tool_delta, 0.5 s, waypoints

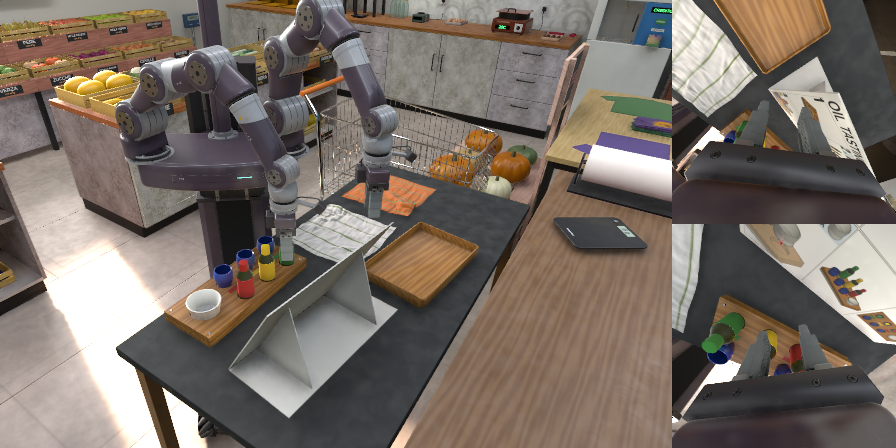R -113 680 937, 0 100 -1, 12 -1 -99, 42. L 102 565 965, -1 100 1, 13 1 -99, 42. Base. Camera 836, 1 54 84, 100 -2 0

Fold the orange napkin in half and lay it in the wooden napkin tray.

R501500500500500500500 L502500501500500500500 B493551590
